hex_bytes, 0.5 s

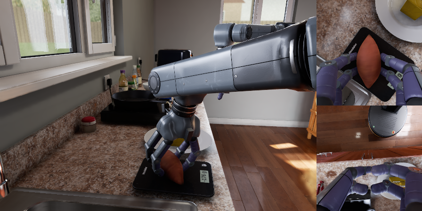R 276 230 957, 0 100 0, -17 0 -99, 0, tips 0 0 176, 22 14 130, -22 13 130, -22 -13 130. L 33 337 570, -17 96 23, 90 5 43, 54, tips 22 36 176, 22 -38 176, -22 -35 176, -22 37 176. Camera 390, 0 28 96, 100 0 0

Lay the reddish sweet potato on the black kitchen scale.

800800800800800800FFF8008008008008008008008008008008008007FF80080080080080079D8008AE80180076B8038007458038008A0802
